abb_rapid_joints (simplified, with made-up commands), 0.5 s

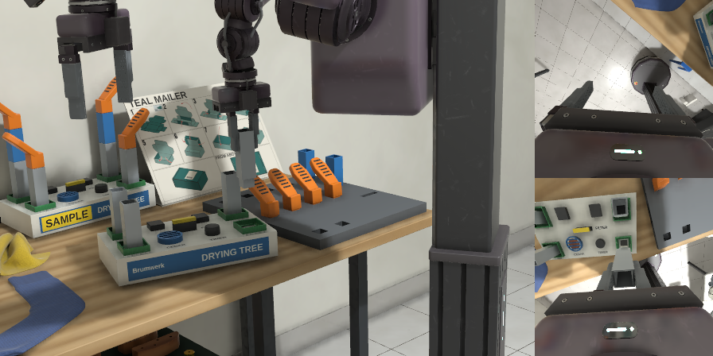R joints 114 45 -122 128 -69 5 34, 366 -171 244, -1 0 -100, -71 -70 1, 31. L joints 14 136 -5 126 -70 42 126, 334 388 432, 0 0 -100, 0 -100 0, 110. Torso joints 826. Base. Camera -279 1340 616, 36 -90 -26, -93 -36 -4
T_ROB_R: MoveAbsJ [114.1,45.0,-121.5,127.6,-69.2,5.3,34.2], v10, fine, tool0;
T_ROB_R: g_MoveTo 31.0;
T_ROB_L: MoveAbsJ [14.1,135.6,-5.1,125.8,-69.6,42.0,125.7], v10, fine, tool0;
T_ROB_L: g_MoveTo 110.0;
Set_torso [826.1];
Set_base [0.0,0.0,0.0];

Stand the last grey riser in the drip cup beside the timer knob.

T_ROB_R: MoveAbsJ [105.5,43.4,-123.7,124.5,-64.8,-3.1,32.9], v150, fine, tool0;
T_ROB_R: g_MoveTo 0.0;
T_ROB_L: MoveAbsJ [14.3,135.5,-5.3,125.9,-69.6,41.9,125.7], v10, fine, tool0;
Set_torso [826.9];
Set_base [0.0,0.1,0.0];
